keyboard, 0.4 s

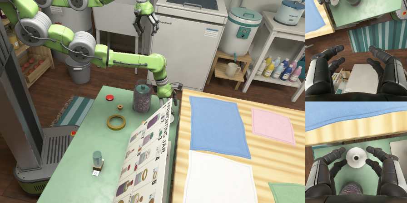R 170 719 771, 40 91 -12, -28 0 -96, 49, tips 18 -33 147, 18 33 147, -18 33 147, -18 -33 147. L 24 474 1073, 24 97 -6, -89 24 40, 60, tips 18 38 147, 18 -37 146, -18 -37 146, -18 37 146. Base. Camera 802, 7 66 74, 99 -11 0

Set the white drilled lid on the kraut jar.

R> a2 f4 w1
